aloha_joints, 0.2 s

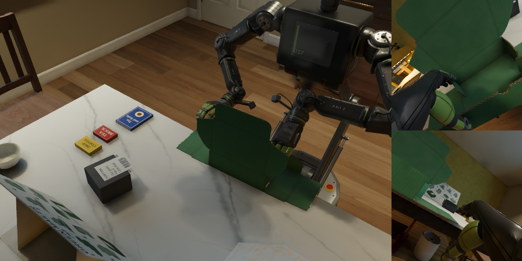R joints -14 50 -40 117 -79 -51 117, 410 -240 748, 80 4 -59, 60 -6 80, 96, tips 15 -10 124, 21 101 126, 4 104 126, -12 105 122, -27 99 105. L joints 70 37 -92 121 18 -85 93, 478 89 816, 24 -2 -97, -97 -5 -24, 95, tips 16 7 124, 21 -104 125, 4 -104 125, -12 -104 122, -28 -102 103. Torso joints 339. Base. Camera 1386 457 1713, -61 -48 -64, -62 78 1
[1.220, 0.644, -1.611, 2.118, 0.309, -1.480, 1.627, 0.99, 0.016, 0.007, 0.124, 0.021, -0.104, 0.125, 0.004, -0.104, 0.125, -0.012, -0.104, 0.122, -0.028, -0.102, 0.103, -0.238, 0.870, -0.691, 2.039, -1.375, -0.893, 2.045, 1.00, 0.015, -0.010, 0.124, 0.021, 0.101, 0.126, 0.004, 0.104, 0.126, -0.012, 0.105, 0.122, -0.027, 0.099, 0.105, 0.339, 0.000, 0.000, 0.000]

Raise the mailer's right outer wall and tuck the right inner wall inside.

[1.207, 0.644, -1.611, 2.087, 0.371, -1.454, 1.615, 0.84, 0.016, 0.006, 0.124, 0.021, -0.103, 0.125, 0.003, -0.080, 0.126, -0.012, -0.104, 0.122, -0.028, -0.102, 0.103, -0.235, 0.766, -0.746, 1.861, -1.685, -1.020, 2.219, 1.00, 0.015, -0.010, 0.124, 0.021, 0.103, 0.125, 0.004, 0.104, 0.126, -0.012, 0.105, 0.122, -0.028, 0.103, 0.103, 0.339, 0.000, 0.000, 0.000]
